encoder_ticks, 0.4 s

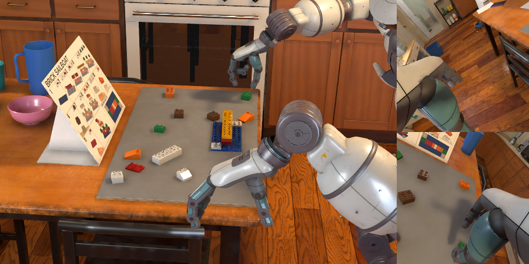R joints 125 95 -90 132 57 -68 61, 586 -464 89, 0 1 -100, 96 -29 0, 29, tips 21 24 153, 22 90 155, 9 55 92. L joints 44 71 25 110 73 -91 11, 621 594 229, 0 0 -100, -100 0 0, 119, tips 21 13 152, 30 -130 154, 6 -130 154. Torso joints 278. Base. Camera 633 1672 969, 5 -89 -45, -100 -6 1
3466,3125,1019,3551,2698,1276,2745,29,21,24,153,22,90,155,9,55,92,2551,2857,2333,3302,2877,1017,2179,119,21,13,152,30,-130,154,6,-130,154,278,0,0,2048

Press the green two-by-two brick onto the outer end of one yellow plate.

3436,3170,1010,3535,2676,1317,2741,21,22,27,153,22,88,154,9,55,92,2552,2859,2330,3301,2876,1017,2179,119,21,13,152,30,-130,154,6,-130,154,278,0,0,2048
